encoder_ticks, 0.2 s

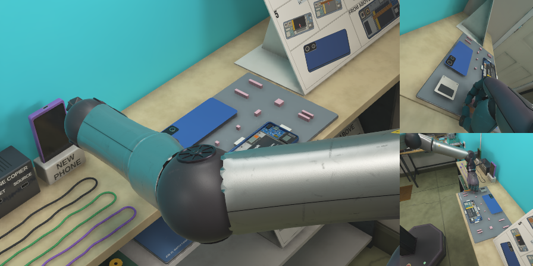R joints -45 99 -71 52 46 70 98, 644 89 10, 0 -1 -100, -1 -100 1, 0, tips 18 36 106, 19 55 108, 7 44 68, -10 41 61, -21 40 55. Torso joints 832. Camera -85 541 834, 61 -46 -64, -64 -76 -6
1532,3178,1237,2641,2572,2841,3159,0,18,36,106,19,55,108,7,44,68,-10,41,61,-21,40,55,832

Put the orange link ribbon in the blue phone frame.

1528,3167,1236,2653,2568,2843,3151,0,18,37,105,19,54,107,7,44,68,-10,41,62,-21,40,56,832
